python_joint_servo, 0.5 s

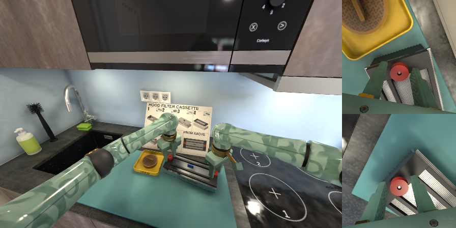R joints 93 19 -99 80 119 -98 45, 518 -87 78, -1 -2 -100, -71 70 -1, 38. L joints 69 17 -56 73 105 -130 -40, 556 132 78, 0 -1 -100, 75 -66 1, 38. Torso joints 381. Base. Camera 141 22 538, 87 22 -45, 24 -97 0
right.servo_j([1.621, 0.337, -1.722, 1.398, 2.083, -1.707, 0.792])
right.gripper.move(0.038)
left.servo_j([1.203, 0.304, -0.984, 1.268, 1.836, -2.271, -0.707])
left.gripper.move(0.038)
torso.move(0.381)
base.move(0.000, 0.000, 0.000)

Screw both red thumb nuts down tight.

right.servo_j([1.532, 0.338, -1.586, 1.394, 2.032, -1.833, -0.198])
left.servo_j([1.262, 0.331, -1.093, 1.259, 1.868, -2.178, 0.297])
